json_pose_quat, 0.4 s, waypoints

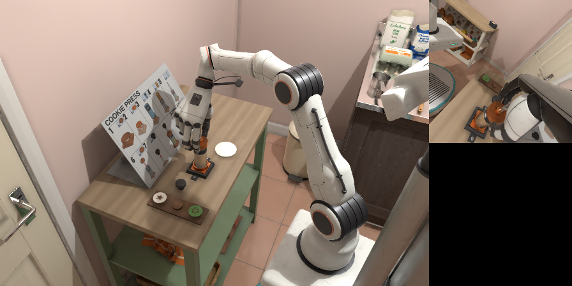R 592 -127 149, 2 0 -100, -9 100 0, 54, tips 22 28 177, 34 103 178, 9 103 178, -14 57 94, -30 56 85. Base. Camera 28 691 1057, 38 -62 -68, -85 -52 0
{"arm": {"position": [0.592, -0.127, 0.149], "rotation": [0.010, -0.046, 0.999, 0.001], "gripper": 0.054, "thumb": [0.022, 0.028, 0.177], "index": [0.034, 0.103, 0.178], "middle": [0.009, 0.103, 0.178], "ring": [-0.014, 0.057, 0.094], "little": [-0.030, 0.056, 0.085]}, "base": [0.000, 0.000, 0.000]}

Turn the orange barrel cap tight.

{"arm": {"position": [0.590, -0.128, 0.148], "rotation": [0.001, -0.048, 0.999, 0.000], "gripper": 0.034, "thumb": [0.024, 0.061, 0.168], "index": [0.032, 0.085, 0.174], "middle": [0.008, 0.087, 0.173], "ring": [-0.014, 0.057, 0.089], "little": [-0.029, 0.056, 0.081]}}
